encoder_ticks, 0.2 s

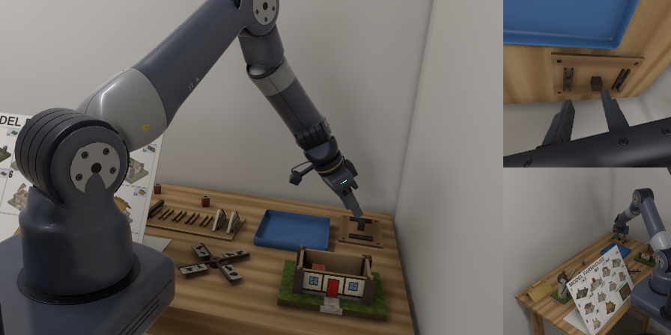R joints 25 61 71 -44 26 71, 611 -327 893, 29 -47 -83, 86 51 0, 38. Torso joints 565. Base. Camera -396 -392 1305, 90 29 -32, 32 -94 6
2327,2737,2855,1545,2349,2856,38,565,0,0,2048

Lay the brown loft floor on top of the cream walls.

2296,2776,2781,1512,2447,2985,38,565,0,0,2048
